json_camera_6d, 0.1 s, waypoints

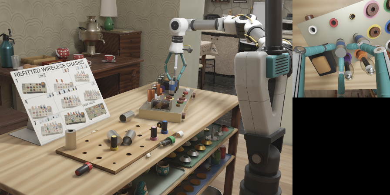R 152 -100 1888, -6 96 27, -88 7 -46, 33, tips 0 -24 199, 19 11 199, -19 11 199. Base. Camera 548, 3 -96 -28
{"arm": {"position": [0.152, -0.100, 1.888], "rotation": [0.463, 0.264, -0.846, -0.884, 0.073, -0.461], "gripper": 0.033, "thumb": [0.000, -0.024, 0.199], "index": [0.019, 0.011, 0.199], "middle": [-0.019, 0.011, 0.199]}, "base": [0.000, 0.000, 0.000]}

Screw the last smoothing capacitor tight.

{"arm": {"position": [0.152, -0.101, 1.887], "rotation": [0.464, 0.261, -0.846, -0.885, 0.101, -0.454], "gripper": 0.000, "thumb": [0.000, 0.003, 0.190], "index": [-0.013, -0.008, 0.184], "middle": [0.013, -0.008, 0.184]}, "base": [0.000, -0.001, 0.000]}
